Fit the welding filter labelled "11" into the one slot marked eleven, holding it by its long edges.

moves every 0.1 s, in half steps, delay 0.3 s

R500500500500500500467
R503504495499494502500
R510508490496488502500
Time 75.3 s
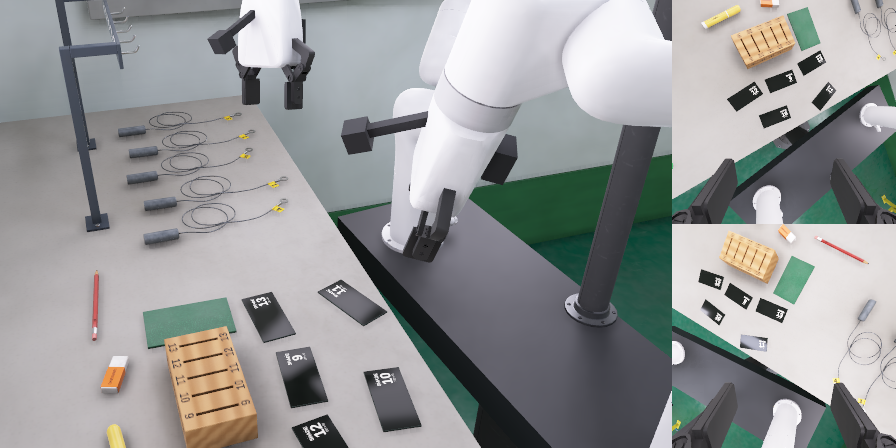C532 R479605502500595469428522566089e560567588 L526598411480595525513478597089e643558391

R519516484495478504500
R526524477492470504500
R529532472491464506500
R531536470491464506500
R532540471491464506500
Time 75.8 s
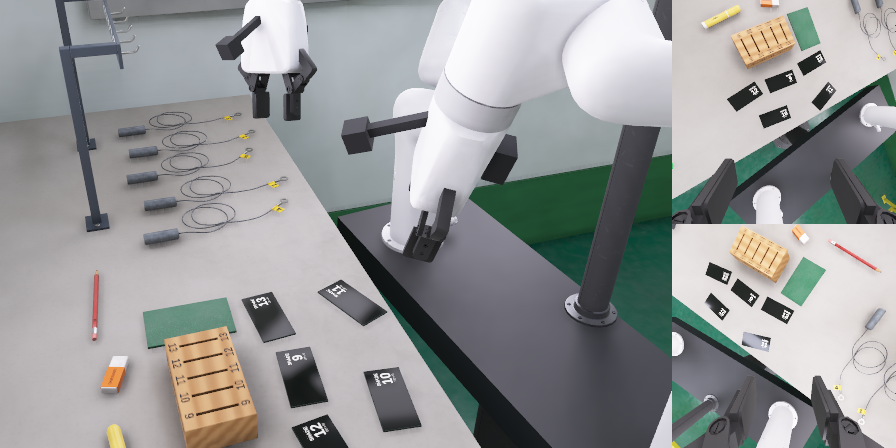C532 R482607500502594466421522557056e560568590 L526598411480595525513478597089e643558391

R533548470491464506500
R533550470488464506500
R533552470488464506500
R532556471490464508500e470512518
R531558470491464506500
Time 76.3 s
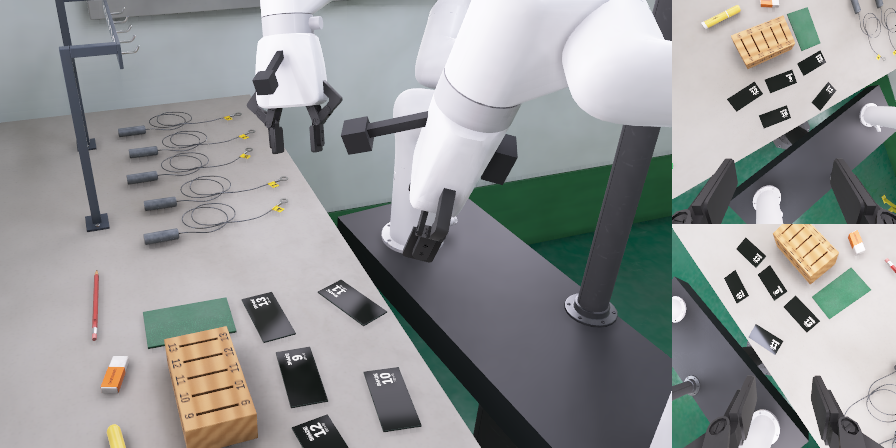C532 R490618492509591461406521526056e556571595 L526598411480595525513478597089e643558391

R531560473491464506500
R528560473490464508500
R528562473490464508500
R527562475491466506500
R525562478491466506500
